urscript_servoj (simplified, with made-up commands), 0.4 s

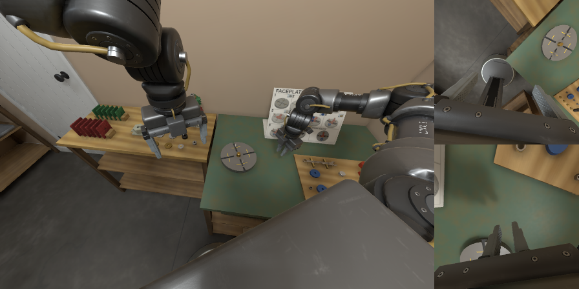R joints 91 73 -109 108 -72 -5 33, 405 -506 105, 1 0 -100, -100 0 -1, 22. L joints 138 -5 -107 106 -53 40 -153, 384 -45 389, 0 0 -100, 0 -100 0, 110. Torso joints 784. Base. Camera 122 -32 676, 60 -26 -76, -40 -92 0
right: servoj([1.5909, 1.2783, -1.9014, 1.8780, -1.2627, -0.0890, 0.5833])
right: rq_move(204)
left: servoj([2.4156, -0.0913, -1.8686, 1.8512, -0.9303, 0.6999, -2.6630])
left: rq_move(0)
set_torso([0.784])
set_base([0.000, 0.000, 0.0000])

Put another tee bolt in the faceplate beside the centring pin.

right: servoj([1.5809, 1.5386, -1.8876, 1.8921, -1.2811, -0.0946, 0.3497])
set_base([0.000, 0.000, 0.0003])
